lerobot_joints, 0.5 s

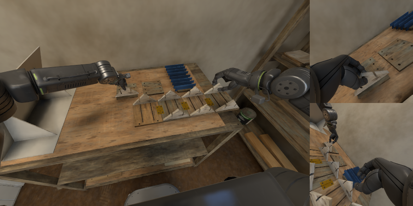R joints 121 107 -115 130 87 -38 -1, 437 -340 200, 38 17 -91, 82 38 42, 17, tips 13 25 104, 20 54 105, 6 54 105, -8 34 55, -18 33 50. L joints 97 26 -111 86 63 -48 78, 630 55 86, 0 -18 -98, -100 1 0, 7, tips 13 -30 104, 20 -49 105, 5 -49 105, -8 -33 53, -18 -32 48. Torso joints 720. Base. Head -11 50. Camera 129 -16 525, 63 -12 -77, -19 -98 0
{"right_j1.pos": 120.8, "right_j2.pos": 107.3, "right_j3.pos": -114.7, "right_j4.pos": 130.2, "right_j5.pos": 86.9, "right_j6.pos": -37.7, "right_j7.pos": -0.8, "right_grip.pos": 21, "right_thumb_x.pos": 12.9, "right_thumb_y.pos": 24.5, "right_thumb_z.pos": 104.3, "right_index_x.pos": 19.6, "right_index_y.pos": 54.1, "right_index_z.pos": 104.8, "right_middle_x.pos": 5.5, "right_middle_y.pos": 53.9, "right_middle_z.pos": 104.9, "right_ring_x.pos": -7.9, "right_ring_y.pos": 33.7, "right_ring_z.pos": 55.0, "right_little_x.pos": -17.5, "right_little_y.pos": 32.5, "right_little_z.pos": 49.8, "left_j1.pos": 96.5, "left_j2.pos": 26.1, "left_j3.pos": -110.9, "left_j4.pos": 85.7, "left_j5.pos": 62.8, "left_j6.pos": -48.4, "left_j7.pos": 78.2, "left_grip.pos": 8, "left_thumb_x.pos": 12.6, "left_thumb_y.pos": -29.5, "left_thumb_z.pos": 104.1, "left_index_x.pos": 20.4, "left_index_y.pos": -48.8, "left_index_z.pos": 105.2, "left_middle_x.pos": 5.0, "left_middle_y.pos": -48.7, "left_middle_z.pos": 105.1, "left_ring_x.pos": -8.1, "left_ring_y.pos": -33.5, "left_ring_z.pos": 53.0, "left_little_x.pos": -17.6, "left_little_y.pos": -32.4, "left_little_z.pos": 47.9, "t1.pos": 719.7, "forward.pos": 0.0, "left.pos": 0.0, "turn_left.pos": 0.0, "pan.pos": -11.0, "tilt.pos": 50.0}

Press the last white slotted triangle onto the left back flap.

{"right_j1.pos": 120.7, "right_j2.pos": 107.3, "right_j3.pos": -114.7, "right_j4.pos": 130.2, "right_j5.pos": 86.9, "right_j6.pos": -37.7, "right_j7.pos": -0.8, "right_grip.pos": 21, "right_thumb_x.pos": 13.0, "right_thumb_y.pos": 24.2, "right_thumb_z.pos": 104.3, "right_index_x.pos": 19.6, "right_index_y.pos": 54.2, "right_index_z.pos": 104.7, "right_middle_x.pos": 5.5, "right_middle_y.pos": 53.4, "right_middle_z.pos": 104.9, "right_ring_x.pos": -8.0, "right_ring_y.pos": 33.8, "right_ring_z.pos": 55.1, "right_little_x.pos": -17.3, "right_little_y.pos": 32.5, "right_little_z.pos": 49.8, "left_j1.pos": 105.9, "left_j2.pos": 28.1, "left_j3.pos": -107.9, "left_j4.pos": 95.6, "left_j5.pos": 68.8, "left_j6.pos": -57.0, "left_j7.pos": 80.4, "left_grip.pos": 0, "left_thumb_x.pos": 13.7, "left_thumb_y.pos": -41.8, "left_thumb_z.pos": 99.9, "left_index_x.pos": 18.9, "left_index_y.pos": -43.1, "left_index_z.pos": 103.3, "left_middle_x.pos": 4.6, "left_middle_y.pos": -43.5, "left_middle_z.pos": 103.0, "left_ring_x.pos": -8.0, "left_ring_y.pos": -33.4, "left_ring_z.pos": 50.1, "left_little_x.pos": -16.8, "left_little_y.pos": -32.5, "left_little_z.pos": 45.0, "t1.pos": 719.9, "forward.pos": -0.1, "left.pos": -0.2, "turn_left.pos": 0.0, "pan.pos": -11.0, "tilt.pos": 50.0}
